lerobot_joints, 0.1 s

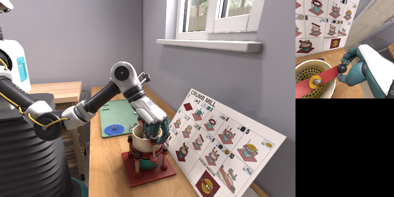R joints 47 27 82 -2 -98 36, 568 -493 187, -1 0 -100, 63 -78 0, 32, tips 14 23 125, 24 70 125, 6 70 125, -10 43 57, -22 42 51. Torso joints 308. Base. Camera 405 -899 490, 30 88 -36, 95 -32 1
{"j1.pos": 47.4, "j2.pos": 27.1, "j3.pos": 82.1, "j4.pos": -2.2, "j5.pos": -98.4, "j6.pos": 35.8, "grip.pos": 33, "thumb_x.pos": 14.4, "thumb_y.pos": 23.3, "thumb_z.pos": 124.8, "index_x.pos": 23.6, "index_y.pos": 70.3, "index_z.pos": 125.5, "middle_x.pos": 6.4, "middle_y.pos": 69.8, "middle_z.pos": 125.2, "ring_x.pos": -10.2, "ring_y.pos": 42.7, "ring_z.pos": 56.5, "little_x.pos": -22.2, "little_y.pos": 41.8, "little_z.pos": 51.2, "t1.pos": 308.3, "forward.pos": 0.0, "left.pos": 0.0, "turn_left.pos": 0.0}

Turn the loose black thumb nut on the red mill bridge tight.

{"j1.pos": 43.5, "j2.pos": 35.6, "j3.pos": 87.1, "j4.pos": 20.8, "j5.pos": -92.7, "j6.pos": 17.8, "grip.pos": 33, "thumb_x.pos": 14.5, "thumb_y.pos": 23.6, "thumb_z.pos": 124.8, "index_x.pos": 23.7, "index_y.pos": 70.5, "index_z.pos": 125.5, "middle_x.pos": 6.4, "middle_y.pos": 69.3, "middle_z.pos": 125.1, "ring_x.pos": -10.2, "ring_y.pos": 41.2, "ring_z.pos": 61.6, "little_x.pos": -21.3, "little_y.pos": 40.3, "little_z.pos": 56.3, "t1.pos": 308.3, "forward.pos": 0.0, "left.pos": 0.0, "turn_left.pos": 0.0}
